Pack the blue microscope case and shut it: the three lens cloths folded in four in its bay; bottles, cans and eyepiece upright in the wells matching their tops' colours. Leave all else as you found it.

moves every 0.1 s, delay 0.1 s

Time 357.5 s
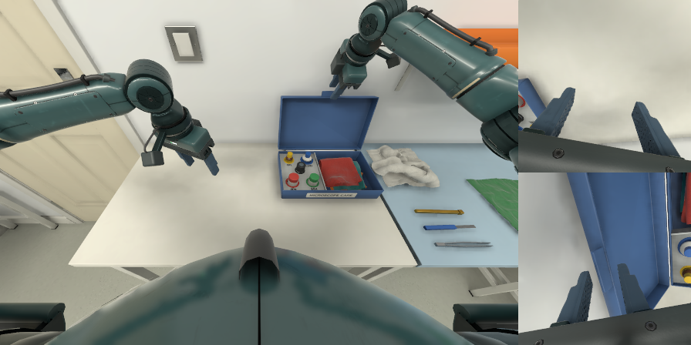C548 R559558388500587550499550413032e597531299 L462579326510598514410503543070e388532289 E500548

R500510505
R500510505
R500509505
R500507503
R500504502
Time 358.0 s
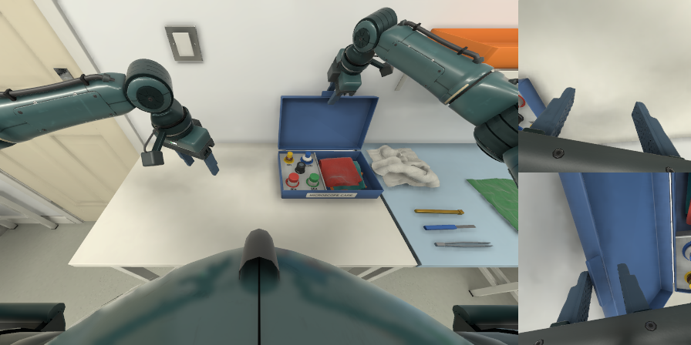C548 R560562390500587550499550413032e596533299 L462579326510598514410503543070e388532289 E500548

R500501499
R499499495500500500497
R500498493
R500497493
R500498492
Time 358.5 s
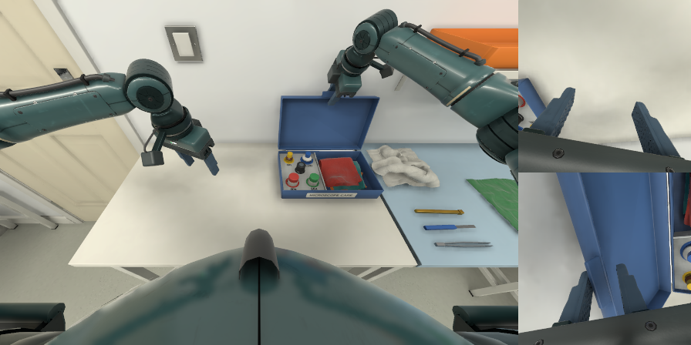C548 R559562388501586550500550414029e598533298 L462579326510598514410503543070e388532289 E500548

R500497490500500500497
R500496488
R500496487
R500496485
R500497484499500500497
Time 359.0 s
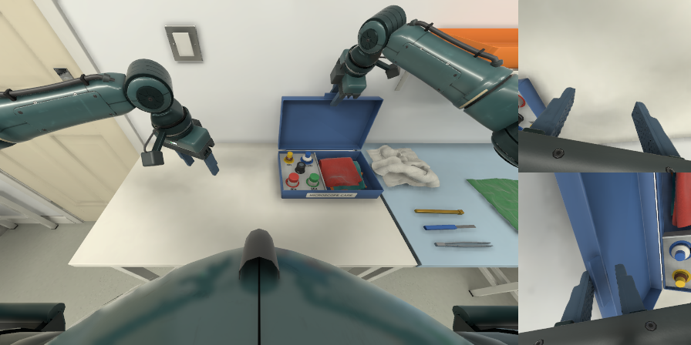C548 R559560382501586550500550414027e602533295 L462579326510598514410503543070e388532289 E500548

R500497484
R500498484500500500497
R500498486
R500499488500500500497
R500499490500500500500
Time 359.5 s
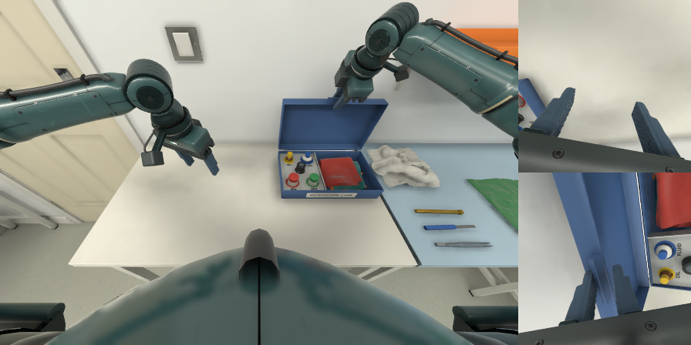C548 R559559374501586550499550414018e607533292 L462579326510598514410503543070e388532289 E500548

R500500491
R500500494
R500500496
R500500498
hold
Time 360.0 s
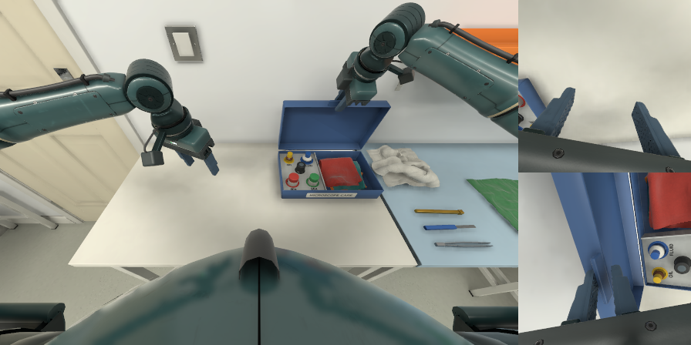C548 R559559371500586550499550414018e608533290 L462579326510598514410503543070e388532289 E500548

hold
R500500498501500500497
R500500496
R500501493
R500501491
R500502488
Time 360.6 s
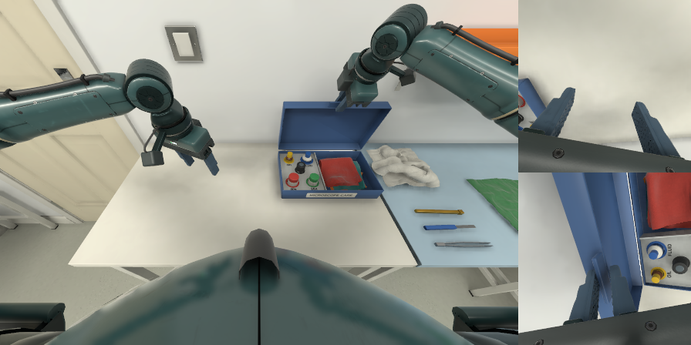C548 R559559368501586551499551414015e610534289 L462579326510598514410503543070e388532289 E500548

R500503485
R500504482502500500500
R500505481503500500497
R500506480504500500500e514500485
R500507480504500500500
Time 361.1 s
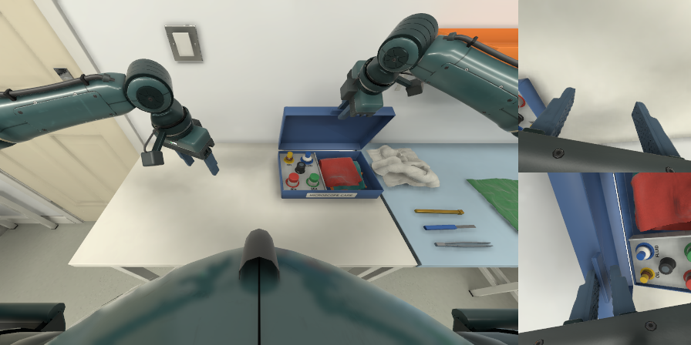C548 R559561360500584554499554416012e616535283 L462579326510598514410503543070e388532289 E500548

R500508479504500500500
R500510480505500500500
R501511480506500500500
R501512481506500500500
R500512481507500500500
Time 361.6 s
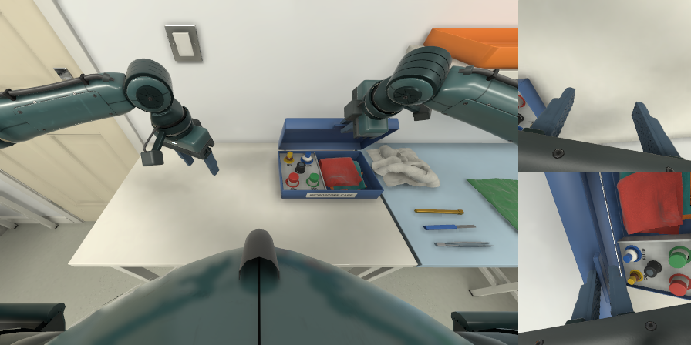C548 R559566349501578562499562422012e622537274 L462579326510598514410503543070e388532289 E500548

R500513482508500500500
R500514483508500500500
R500515484507500500500
R500515485507500500500
R500515486507500500500
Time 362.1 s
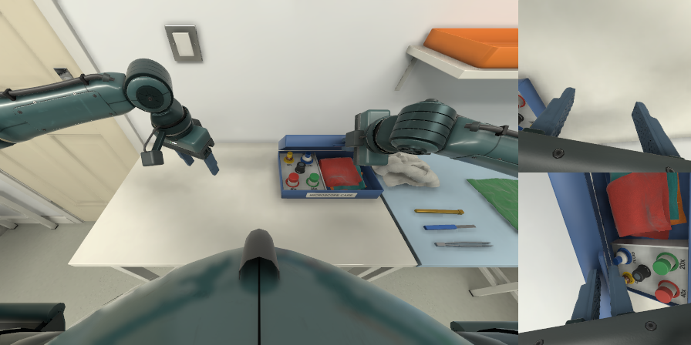C548 R559575339501567574500574433012e626541266 L462579326510598514410503543070e388532289 E500548

R500515487506500500500
R500514489506500500500
R500512491505500500500
R500510493504500500500
R500508495503500500500
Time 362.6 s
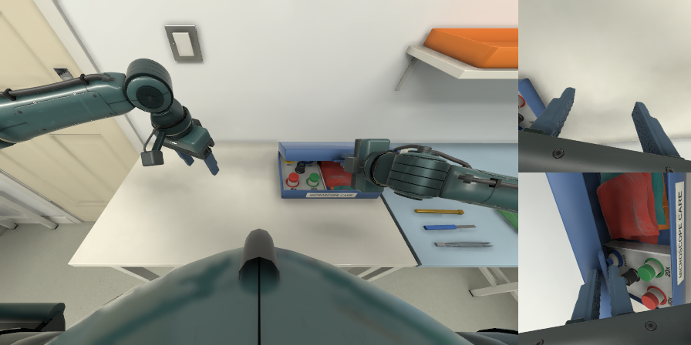C548 R559582334501559580500580441012e628545261 L462579326510598514410503543070e388532289 E500548

R500506496502500500500
R500504498501500500500
R500502499501500500500
hold
R500500500
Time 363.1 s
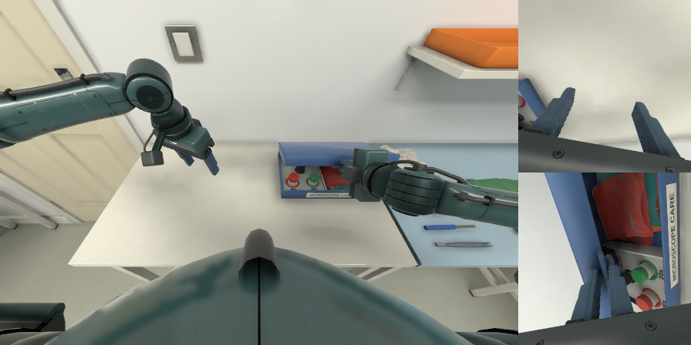C548 R559583333500557582500582443012e628546259 L462579326510598514410503543070e388532289 E500548

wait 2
R500502499501500500500
R500505497
R500508496502500500500
R500510495504500500500
R500512494505500500500
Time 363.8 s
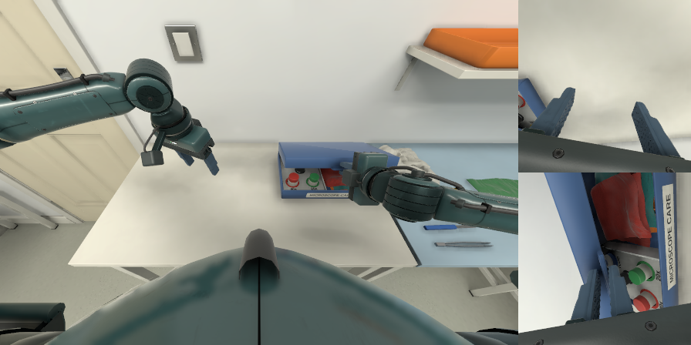C548 R559586331501555584500584445012e629547258 L462579326510598514410503543070e388532289 E500548

R500514493505500501500
R500515494505500501500
R500516494505500500500
R500516495504500500500
R500516495504500500500
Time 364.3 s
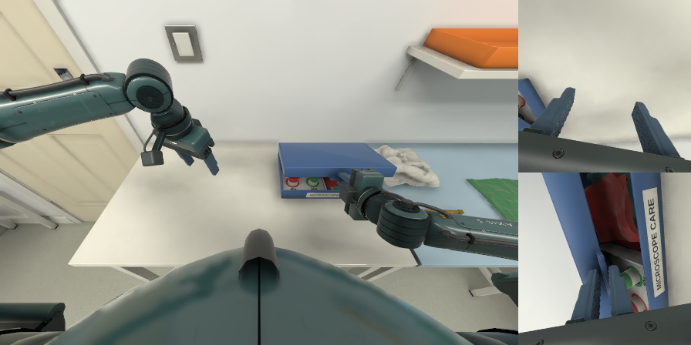C548 R559594328500547588500588453012e628552256 L462579326510598514410503543070e388532289 E500548

R500515496504501500500
R500514497503501500500
R500513498503500500500e498504502
R500512498503500500500
R500510499502500500500
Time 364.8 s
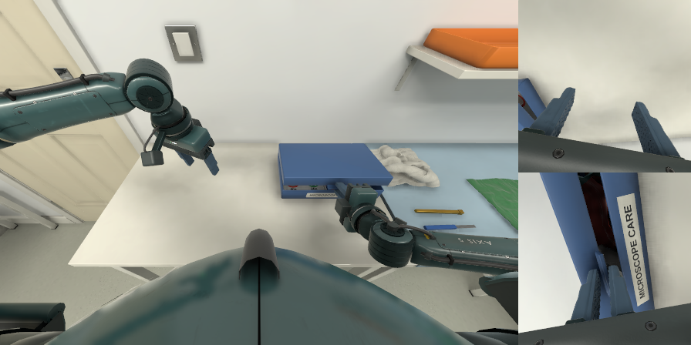C548 R559602326500541591500591459012e627556256 L462579326510598514410503543070e388532289 E500548

R500509499501500500500
R500507499502500500500
R500507499
R500505500501500500500
R501506500
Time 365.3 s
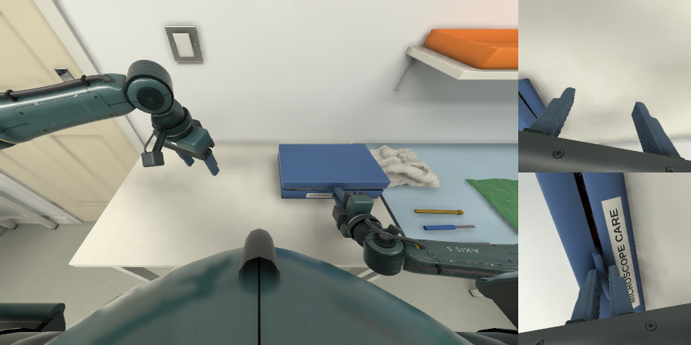C548 R559606326500537593500593463012e626558256 L462579326510598514410503543070e388532289 E500548

R501506500
R501506500499500500500
hold
hold
R501506500
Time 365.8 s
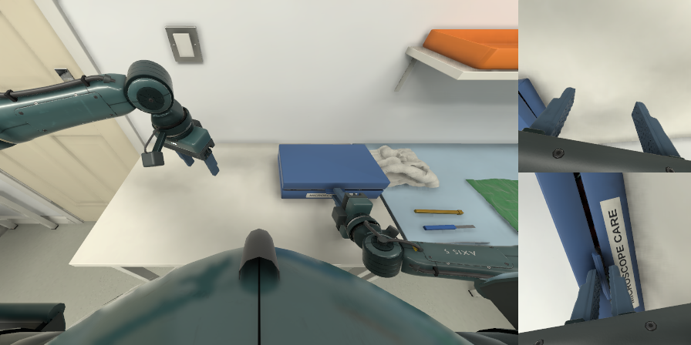C548 R559606326500536593500593464013e626559256 L462579326510598514410503543070e388532289 E500548

R501507500
hold
hold
R501507500
R501508500
hold
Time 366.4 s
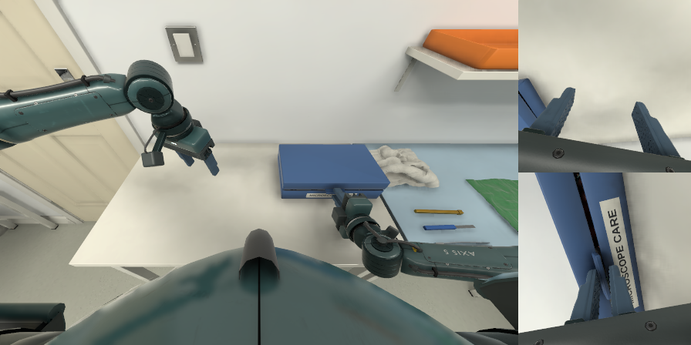C548 R559606326500535594500594465013e626559256 L463579326510598514410503543070e388532289 E500548

hold
R501509500
hold
R501509500
hold
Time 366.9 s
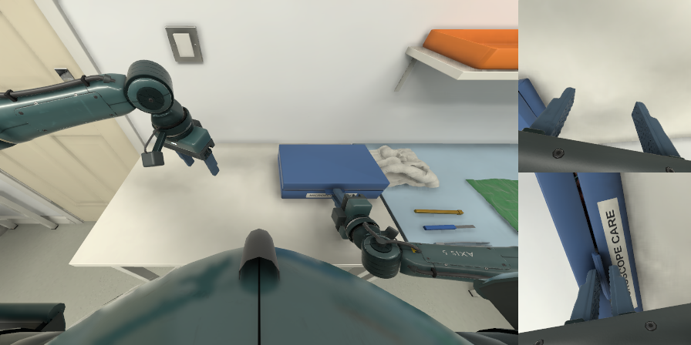C548 R559607326500535594500594465013e626560256 L463579326510598514410503543070e388532289 E500548

hold
hold
R501507500
R501508500
hold
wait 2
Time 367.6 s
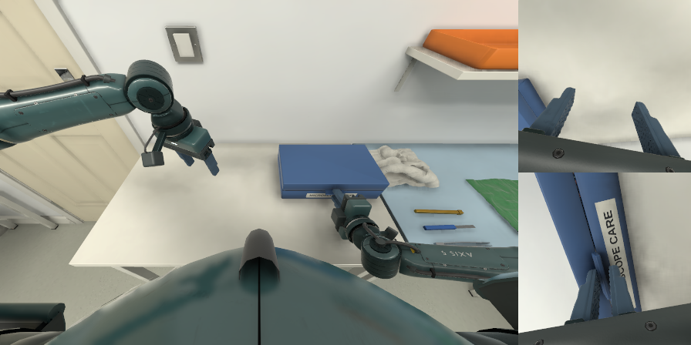C548 R559608326500535594500594465013e626560256 L463579326510598514410503543070e388532289 E500548

R501507500
R501508500
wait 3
R501506500
R501503500
R500501500
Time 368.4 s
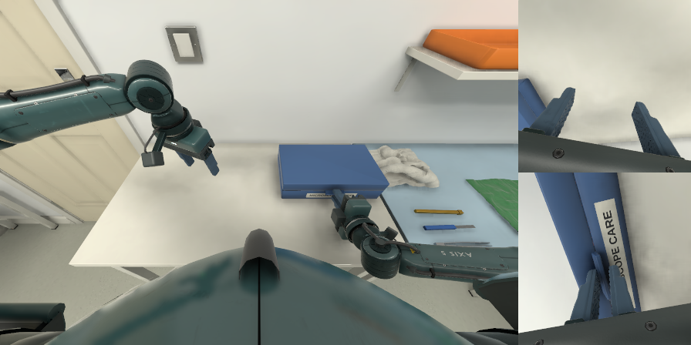C548 R559608326500536593500593464013e626560256 L463579326510598514410503543070e388532289 E500548

R500499500
R500498500
R500497500
hold
hold
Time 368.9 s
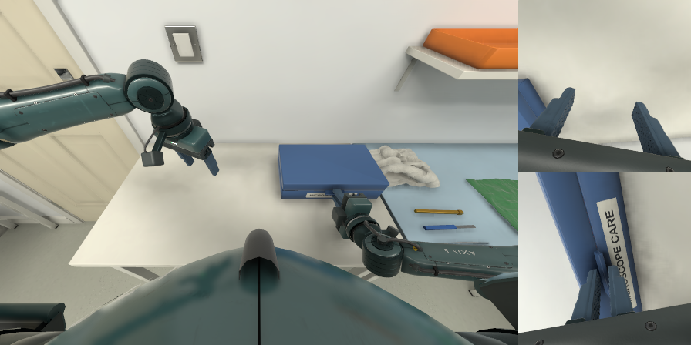C548 R559607326500537593500593463012e626559256 L462579326510598514410503543070e388532289 E500548

hold
R501499501
R501498501
R501497500
R500496500
hold
